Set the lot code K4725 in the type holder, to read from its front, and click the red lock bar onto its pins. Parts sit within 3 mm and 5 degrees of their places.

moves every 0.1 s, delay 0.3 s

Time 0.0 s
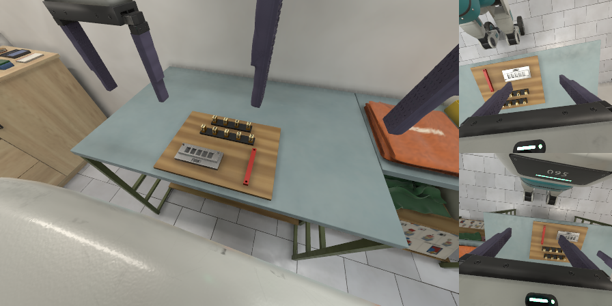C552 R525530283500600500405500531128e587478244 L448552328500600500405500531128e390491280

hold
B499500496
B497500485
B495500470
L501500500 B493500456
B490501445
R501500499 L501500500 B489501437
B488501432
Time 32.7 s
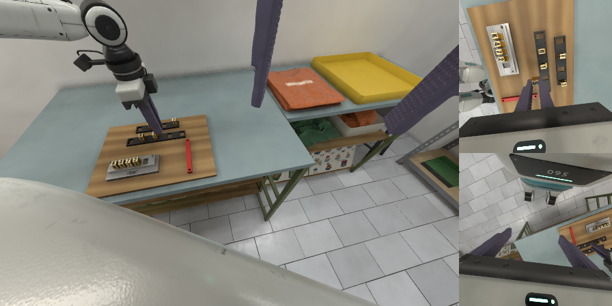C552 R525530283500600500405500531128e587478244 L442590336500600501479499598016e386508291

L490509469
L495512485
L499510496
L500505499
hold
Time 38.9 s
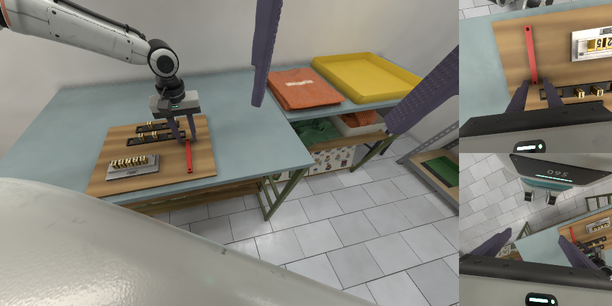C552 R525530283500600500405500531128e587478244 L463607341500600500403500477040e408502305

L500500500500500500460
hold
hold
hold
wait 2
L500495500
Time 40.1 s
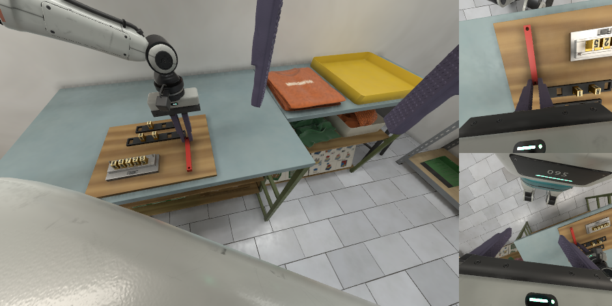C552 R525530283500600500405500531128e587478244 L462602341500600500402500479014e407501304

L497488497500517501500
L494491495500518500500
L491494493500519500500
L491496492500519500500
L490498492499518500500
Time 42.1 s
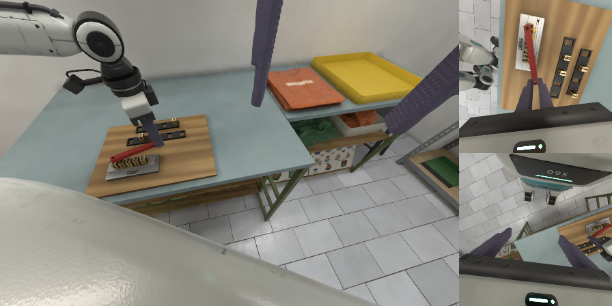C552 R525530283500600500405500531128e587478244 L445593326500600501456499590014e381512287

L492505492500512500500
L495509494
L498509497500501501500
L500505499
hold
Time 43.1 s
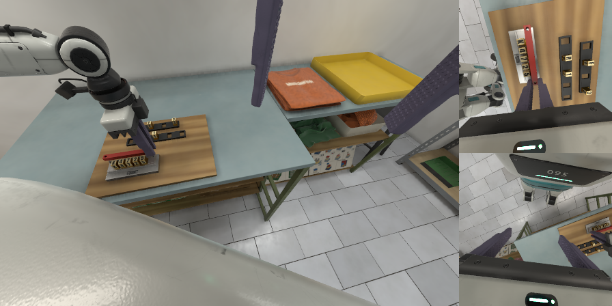C552 R525530283500600500405500531128e587478244 L440596321500600500479500598014e376519283

L500507500
L500507500
L500505500
hold
hold
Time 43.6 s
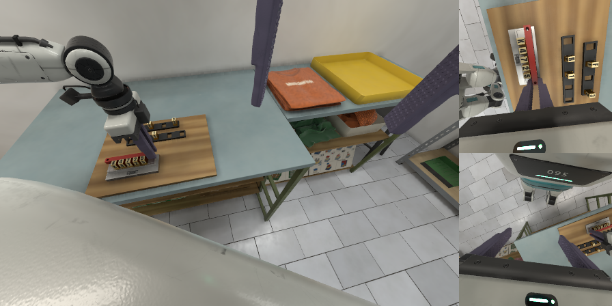C552 R525530283500600500405500531128e587478244 L440600321500600500478500598014e376520283

L500501500500500499510
hold
hold
hold
hold
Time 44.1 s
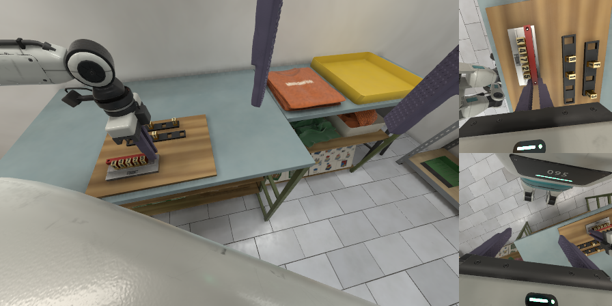C552 R525530283500600500405500531128e587478244 L440601321500600500478500598014e376520283

L500500500
L500496500
L500490500
L497486500500501500476
L491487499
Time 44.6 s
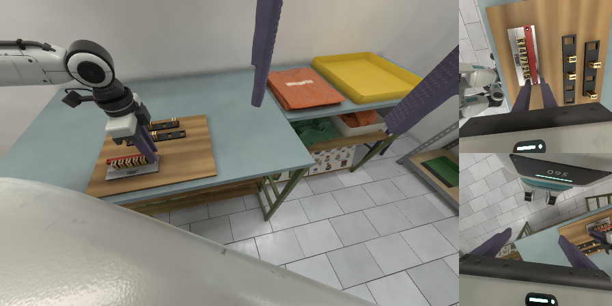C552 R525530283500600500405500531128e587478244 L440600321501600500478500598024e376521283

L480491499
L469496498
L467501496
L474505495
L484507496
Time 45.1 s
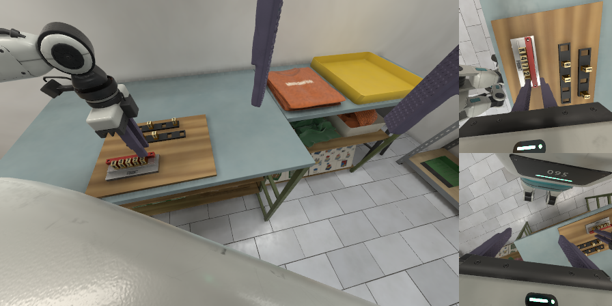C552 R525530283500600500405500531128e587478244 L433595321501600500479500598016e372526279

L493509498
L498510499
L499510500e499498498
L500510500
L500515500
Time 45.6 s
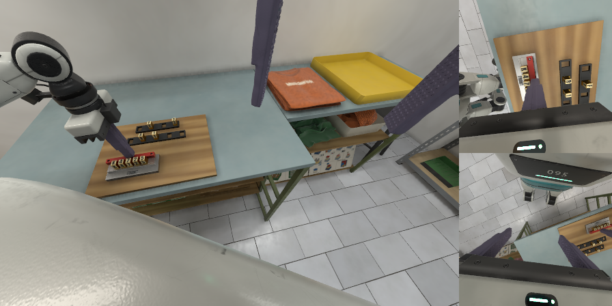C552 R525530283500600500405500531128e587478244 L424598319501600500479500598000e368546270

L500516500
hold
hold
L499507500
L500499500
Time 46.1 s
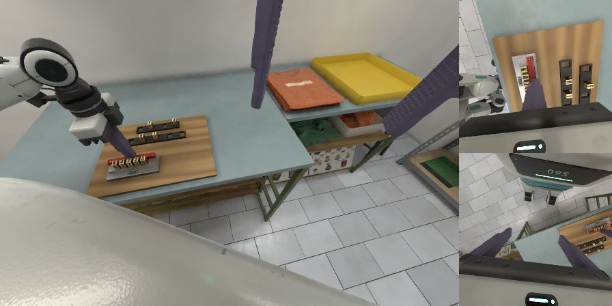C551 R525531283500600500405500531128e587478245 L424599320500600501479499598000e368545271

L503492500
L508487501501500500528
L518490502
L527496504
L531501504
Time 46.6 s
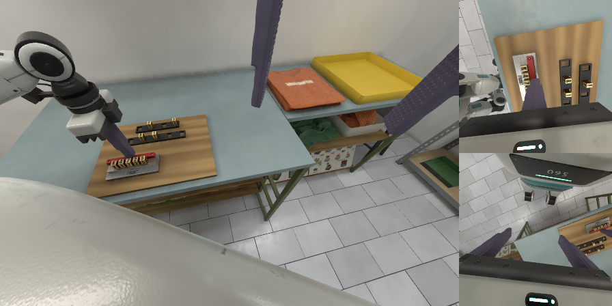C552 R525530283500600500405500531128e587478244 L426596319500600500479500598000e368542272

L529504503e517462521
L519508502
L509511501
L503511501
L501510501
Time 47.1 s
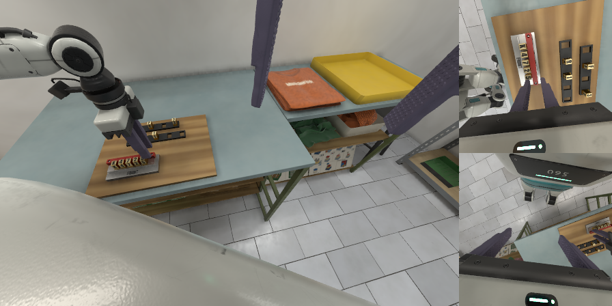C552 R525530283500600500405500532128e587477244 L439597320499600500479500598028e375520282

L500506500
hold
hold
L500500500500500500472
hold
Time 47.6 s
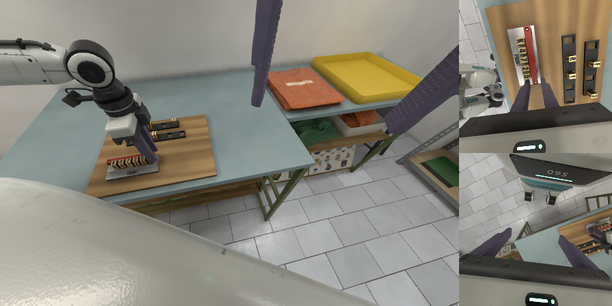C552 R525530283500600500405500531128e587478244 L440601321500600500479500598028e376520283

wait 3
L500500500
hold
L500498500
L500497500
hold
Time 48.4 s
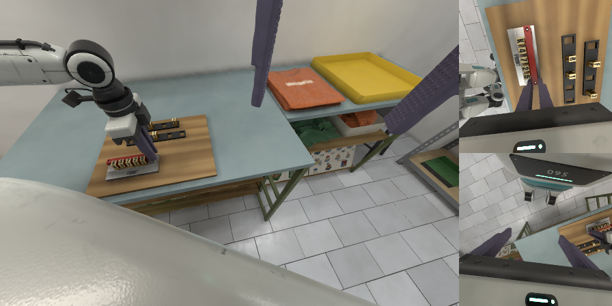C552 R525530283500600500405500531128e587478244 L440601321500600500479500598014e376520283

hold
L500497500500500500514
hold
hold
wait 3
L500497500
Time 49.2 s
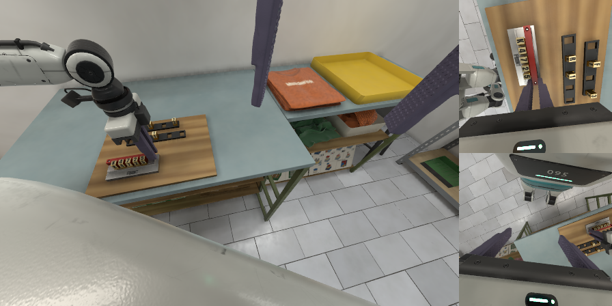C552 R525530283500600500405500531128e587477244 L440600321501600500479500598020e376520283

L500490499
L499478499500500500540
L497465497500500500540
L494458493500500500540
L490458489500500500540
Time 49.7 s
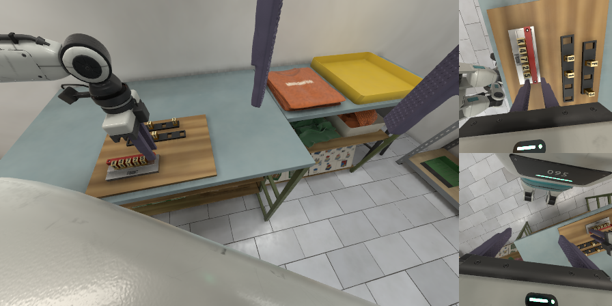C552 R525530283500600500405500531128e587478244 L440597321501600500479500598028e375520282

L489465488499500501536
L492476491499500501500
L495487495
L498495498
hold
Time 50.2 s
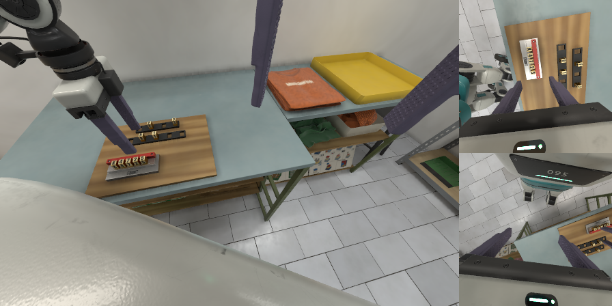C552 R525530283500600500405500531128e587478244 L436576316501600501479499598090e372521277

hold
hold
hold
hold
hold
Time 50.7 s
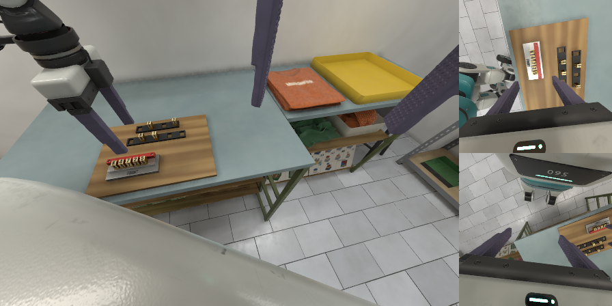C552 R525530283500600500405500531128e587478244 L435574315500600501479500598089e372521276

hold
hold
hold
hold
hold
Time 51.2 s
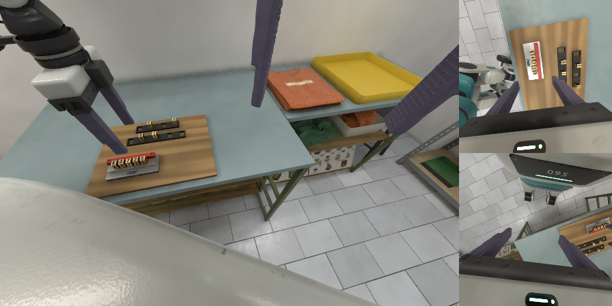C552 R525530283500600500405500531128e587478244 L435574315500600500479500598089e372521276

hold
hold
hold
hold
hold
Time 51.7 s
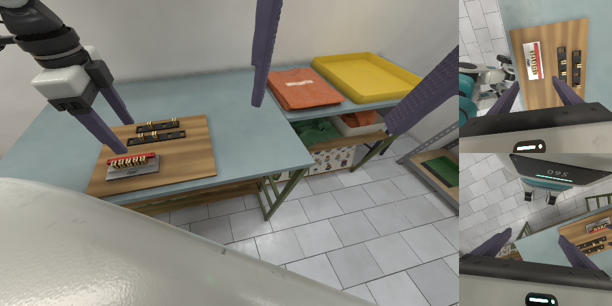C552 R525530283500600500405500531128e587478244 L435574315500600500479500598089e372521276

done
